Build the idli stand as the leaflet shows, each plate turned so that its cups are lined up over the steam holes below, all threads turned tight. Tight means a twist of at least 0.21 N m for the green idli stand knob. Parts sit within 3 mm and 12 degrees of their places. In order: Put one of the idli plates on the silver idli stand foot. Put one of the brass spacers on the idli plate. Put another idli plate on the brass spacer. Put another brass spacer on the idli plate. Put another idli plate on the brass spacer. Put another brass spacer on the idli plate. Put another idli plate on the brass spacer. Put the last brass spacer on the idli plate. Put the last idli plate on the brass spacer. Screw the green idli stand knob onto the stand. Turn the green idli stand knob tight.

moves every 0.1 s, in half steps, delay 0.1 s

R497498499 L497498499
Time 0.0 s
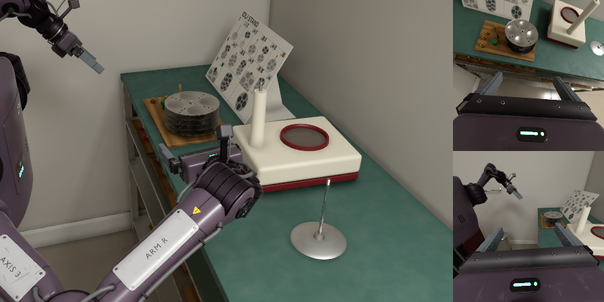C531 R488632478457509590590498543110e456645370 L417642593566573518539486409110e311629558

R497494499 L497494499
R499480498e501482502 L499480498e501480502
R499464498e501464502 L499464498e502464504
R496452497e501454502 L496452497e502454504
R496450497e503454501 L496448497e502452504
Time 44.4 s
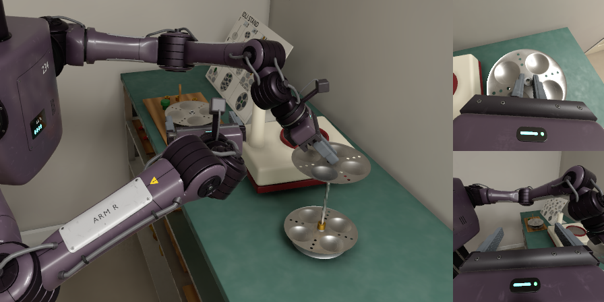C531 R494616473482509598598498519110e435631378 L568652494570571497496500400017e474616557

L497514499
L497506504
hold
hold
hold
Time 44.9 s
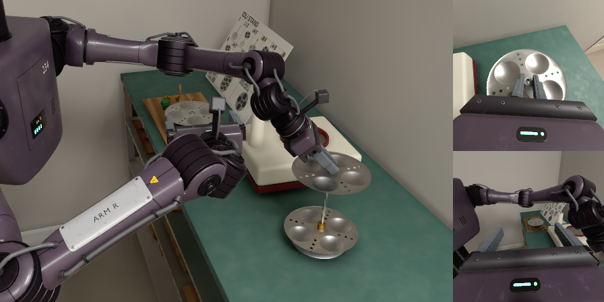C531 R494616473481509598598498519110e435631378 L568656492571571496495500400017e474617556

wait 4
L497496506
hold
hold
hold
Re504486503 L496506500e500494496
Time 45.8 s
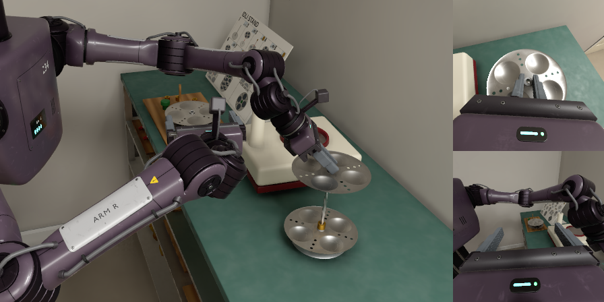C531 R494616473481509598598498519110e435631378 L568656493571571496495499400017e474617557

L496516500e498498496
L496526502e498510501
L496538502
L496554502
L496574502
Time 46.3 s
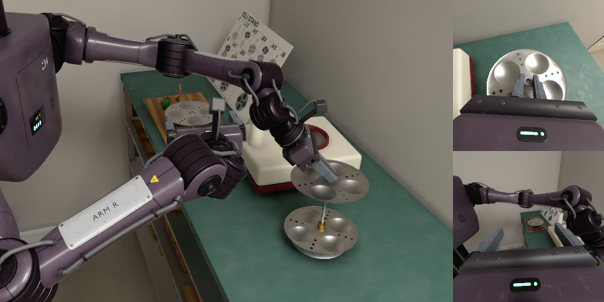C531 R494616473481509598598498519110e434629378 L568663492571571496495500400017e473619557

L497582504
L496582502
L496570502
L496554502
L496536502
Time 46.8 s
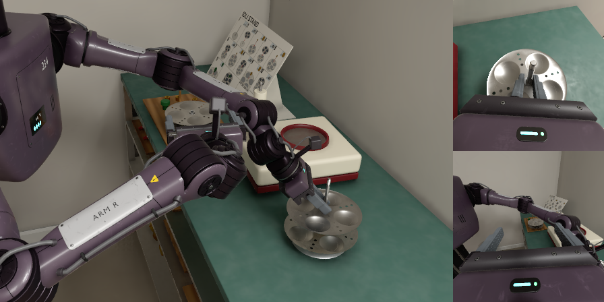C531 R494616473482509598598498519110e434629378 L568686492571571496495500400017e471628557

L496522502
L496510502
hold
L497500504
hold
L497500504501500502519
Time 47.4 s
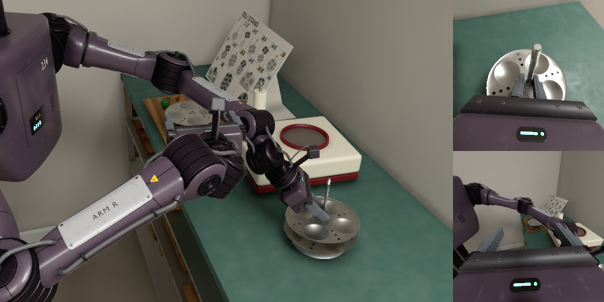C531 R493616473482509598598498519110e434629378 L568689492571570496495499400017e471629557

hold
hold
hold
hold
hold
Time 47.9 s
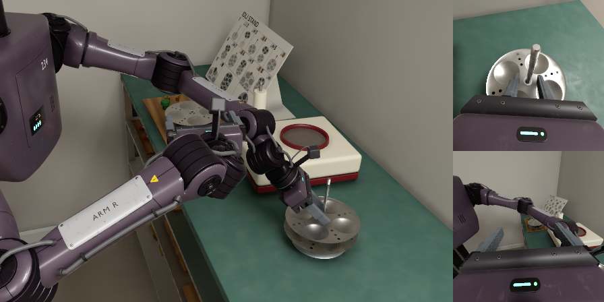C531 R493616473482509598598498519110e434629378 L568690492570571496495500400036e471629556

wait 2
L479482507
L457462513
L442450532497496499500
L432452556499494498500
L432458574500494500500
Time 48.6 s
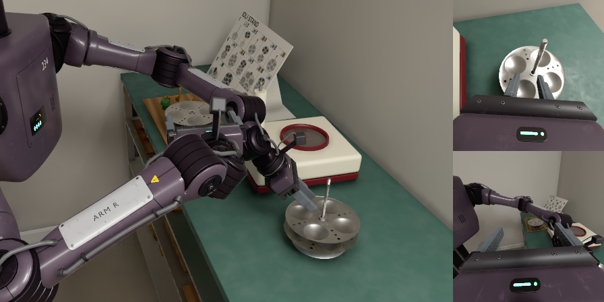C531 R494616473481509598598498519110e434629378 L558682498571571497497499400036e469628565

L434466582500492500500
L435468584500490500500
L437468583500492500500
L435472584500492500500
L434474584500492500500
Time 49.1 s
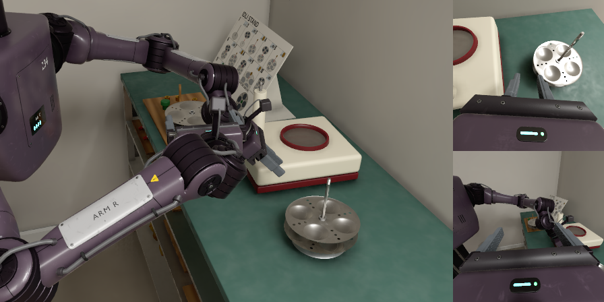C531 R494616473481509598598498519110e434629378 L539672523571570503505500400036e458628590

L434478584501494502500
L435482586499494503500
L432486585500494500500
L432490585500494500500
L432494585
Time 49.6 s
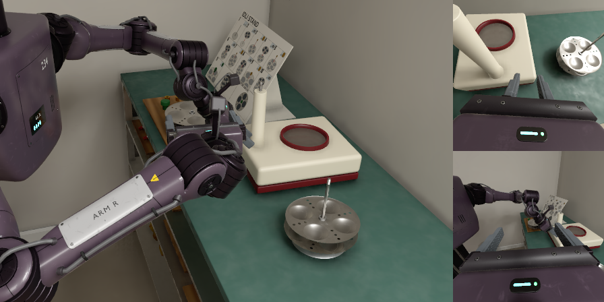C531 R494616474481509598598498519110e434629378 L522668544571570507509500400036e444624606

L431498584500496500500
L431500584
L433502583500498500500
L433504583500498500500
L431504584500498500500e371416504
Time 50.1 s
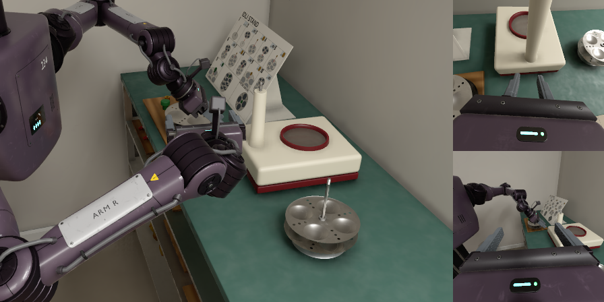C531 R493616474481509598598498519110e434629378 L504669568571570509513500401036e413608621

L431504584500498500500e375418486
L433502583499498498500e383422471
L433502583499496498500
L434502584
L436504585500496500500
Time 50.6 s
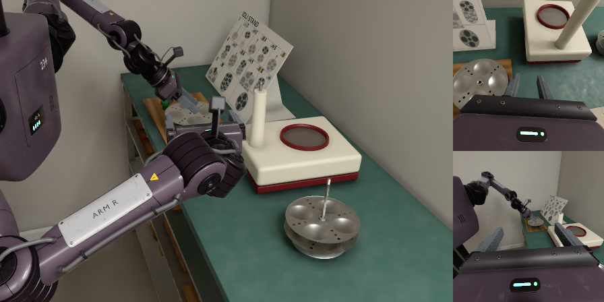C531 R493616474481509598598498519110e435629378 L485670591571570511515499401036e379585616

L438508589500492500500
L444512591500490500500e458480468
L448514595502488499500e467490476
L453518597502484499500e482496487
L456522597500482500500e491502496
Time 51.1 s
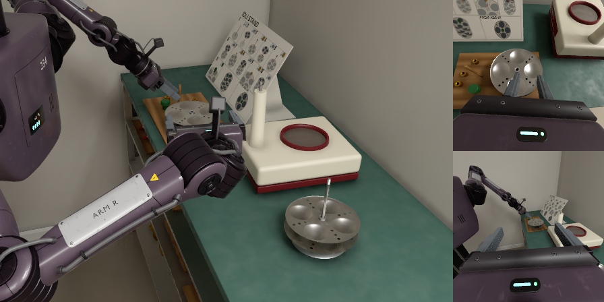C531 R493616474481509598598498519110e435629379 L469673617570570517524500403036e363576605

L463524601500478500500e500510504
L468526603500474500500e507516514
L474530602500472500500e516522521
L479532601502470499500e522524525
L483534601502468499500e526532527
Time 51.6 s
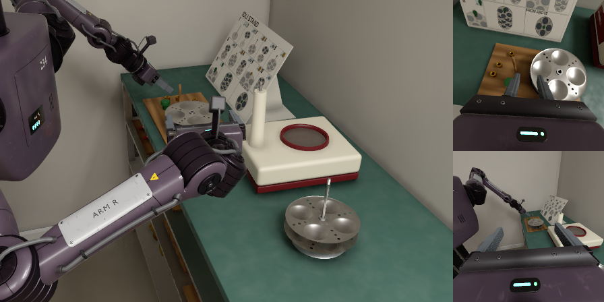C531 R493616474482509598598498519110e435629379 L461681646564570533546499411036e363579607

L487532600500468500500e529538530
L489530587500470500500
L491526573500474500500
L493518551501480502500
L495510534503486501500
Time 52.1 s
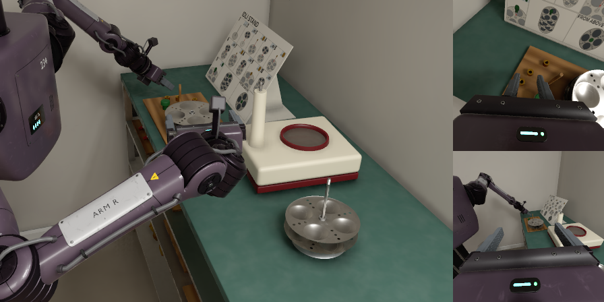C531 R494616474482509598598498519110e435629379 L458690670553570548568499427036e371587614

L498504517
L497500506500498500500
hold
hold
hold
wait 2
